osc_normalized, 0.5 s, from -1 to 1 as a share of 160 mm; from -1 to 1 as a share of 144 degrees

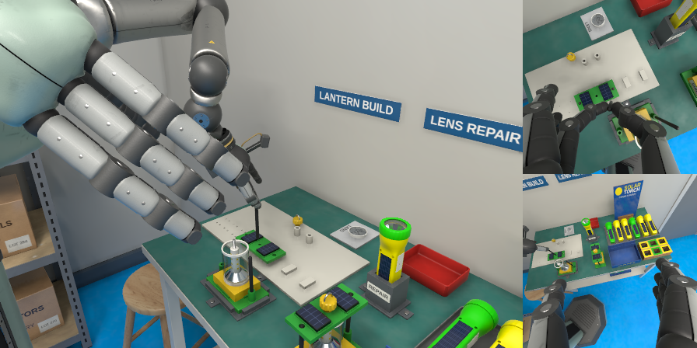R 457 -204 484, 53 43 -73, 60 -80 -3, 126, tips 0 -75 145, 23 74 147, 0 74 147, -23 74 147. L 435 296 181, 39 19 -90, 32 -95 -6, 3, tips 0 11 145, 23 -81 144, 0 -9 147, -23 -80 145. Base. Camera 569 -463 587, -14 90 -41, 99 14 -2

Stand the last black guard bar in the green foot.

[0.001, -0.014, -0.003, 0.000, 0.000, 0.000, -1.00, 0.000, 0.000, 0.000, 0.000, 0.000, 0.000, 0.000, 0.000, 0.000, 0.000, 0.000, 0.000, -0.421, -0.328, -0.122, 0.002, 0.000, 0.011, 1.00, 0.000, 0.000, 0.000, 0.000, 0.000, 0.000, 0.000, 0.000, 0.000, 0.000, 0.000, 0.000, 0.000, 0.000, 0.000]
